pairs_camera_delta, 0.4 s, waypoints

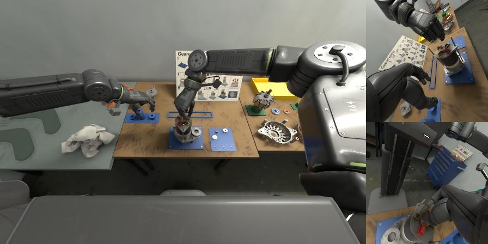R 19 -20 496, 12 64 76, -71 59 -39, 0, tips 12 30 104, 14 46 105, 6 38 53, -9 35 47, -18 35 43. L -158 -44 518, 0 55 83, -82 47 -31, 39, tips 13 -14 104, 20 -65 105, 5 -66 105, -8 -34 56, -18 -33 50. Base. Head 0 56. Camera 623, 0 -56 -83

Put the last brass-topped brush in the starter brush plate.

R: position x=-2 y=+9 z=+14 rotation rx=+0.3 ry=-0.4 rz=-0.1 grip=+1 thumb thumb_x=+2 thumb_y=+13 thumb_z=-5 index index_x=+2 index_y=-11 index_z=-5 middle middle_x=+0 middle_y=+0 middle_z=+0 ring ring_x=+0 ring_y=+0 ring_z=+0 little little_x=+0 little_y=+0 little_z=+0 | L: position x=+1 y=+0 z=+0 grip=-1 thumb thumb_x=+0 thumb_y=+0 thumb_z=+0 index index_x=+0 index_y=+0 index_z=+0 middle middle_x=+0 middle_y=+0 middle_z=+0 ring ring_x=+0 ring_y=+0 ring_z=-1 little little_x=+1 little_y=+0 little_z=+0 | base forward=+0 left=+0 turn_left=+0.0 | head pan=+0.0 tilt=-0.1
